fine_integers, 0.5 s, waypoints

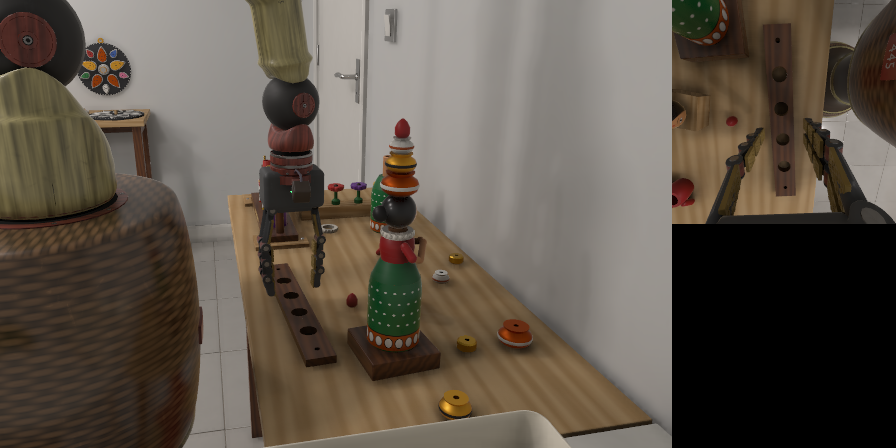R 344 119 59, -1 0 -100, -100 -8 1, 62. Camera 238 -721 450, 19 92 -34, 98 -20 1
34416,11863,5882,23015,-21250,-72,6244

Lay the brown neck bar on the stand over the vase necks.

34781,11607,3701,23099,-21227,-49,6245
